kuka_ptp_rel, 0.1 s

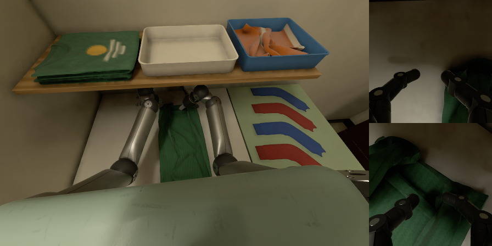R joints 19 -10 3 86 -44 -77 91, 640 -59 812, 40 31 -86, 67 -74 4, 32, tips 0 -25 145, 23 102 129, 0 24 147, -23 103 129. L joints 23 -3 -21 84 33 -79 71, 676 127 822, 47 2 -88, -10 -99 -8, 29, tips 0 24 145, 23 -102 129, 0 -23 147, -23 -102 129. Torso joints 747. Base. Head -6 59. Camera 122 -7 1458, 51 -6 -86, -11 -99 0

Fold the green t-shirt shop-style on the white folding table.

R: PTP_REL {A1 0.85, A2 -0.24, A3 1.33, A4 -1.06, A5 -4.34, A6 0.07, A7 1.20}
R: GRIP(31.2)
L: PTP_REL {A1 -0.24, A2 -0.09, A3 0.71, A4 0.30, A5 -0.59, A6 -0.02, A7 -0.57}
L: GRIP(29.7)
